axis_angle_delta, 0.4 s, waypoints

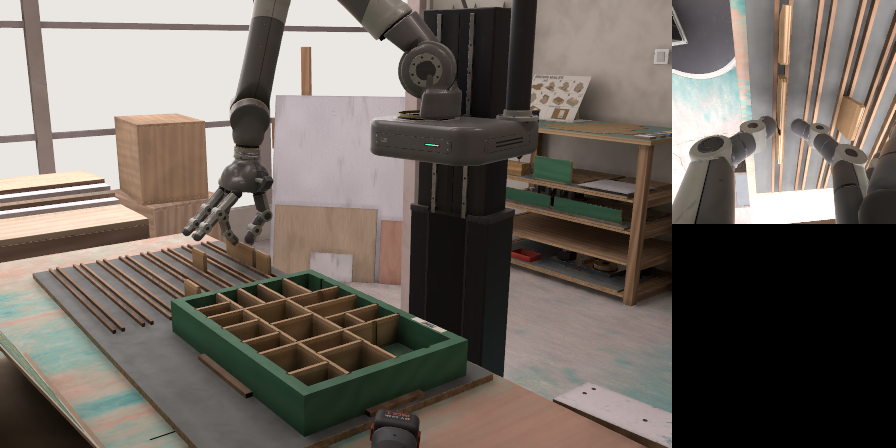R 345 -305 81, 11 -2 -99, 97 -20 11, 17, tips 0 -21 176, 30 125 157, 0 19 178, -30 122 159. Base. Camera 1335 906 502, -71 -66 -25, -68 73 0

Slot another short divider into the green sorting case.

position: 0.0 -0.1 -1.8; rotation: -0.75 -0.28 -0.60 0.1; gripper: 0.6; thumb: 0.0 0.6 0.0; index: 0.0 0.0 0.0; middle: 0.0 -0.6 0.0; ring: 0.0 0.2 -0.2
base: 0.0 0.0 0.0
